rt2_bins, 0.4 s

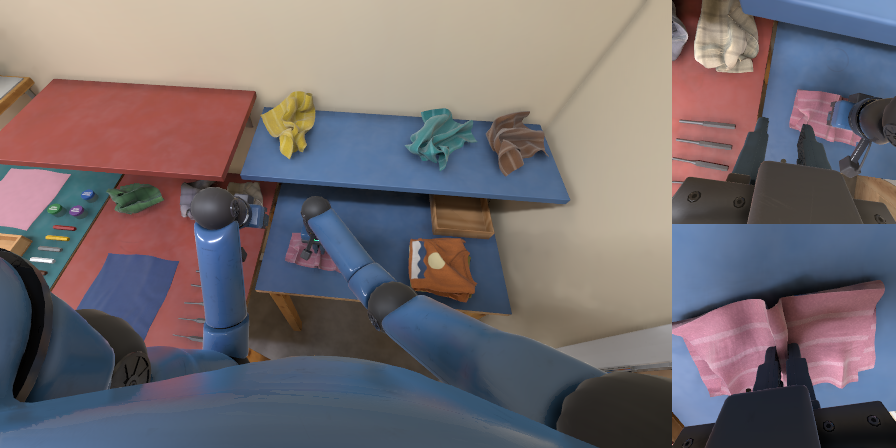R 499 104 829, 0 0 -100, -4 -100 0, 11. L 457 249 1051, 46 0 -89, 1 -100 0, 34. Base. Camera 99 7 1663, 51 6 -86, 11 -99 0

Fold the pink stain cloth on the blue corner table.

0 112 126 152 127 127 125 240 128 128 128 128 128 128 163 128 128 128
